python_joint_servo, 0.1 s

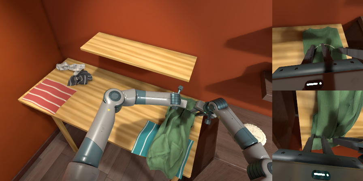R joints 84 25 -80 71 -100 68 -131, 821 -96 61, 34 30 -89, -1 95 31, 32. L joints 97 14 -108 75 67 -54 76, 846 21 62, 59 -11 -80, 0 -99 14, 32. Torso joints 591. Base. Camera 70 13 983, 62 26 -74, 41 -91 2
right.servo_j([1.464, 0.433, -1.395, 1.248, -1.748, 1.193, -2.289])
right.gripper.move(0.032)
left.servo_j([1.688, 0.250, -1.878, 1.314, 1.177, -0.951, 1.321])
left.gripper.move(0.032)
torso.move(0.591)
base.move(0.000, 0.000, 0.000)

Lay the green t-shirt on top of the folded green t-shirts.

right.servo_j([1.456, 0.431, -1.398, 1.241, -1.751, 1.186, -2.293])
left.servo_j([1.682, 0.246, -1.878, 1.306, 1.173, -0.946, 1.319])
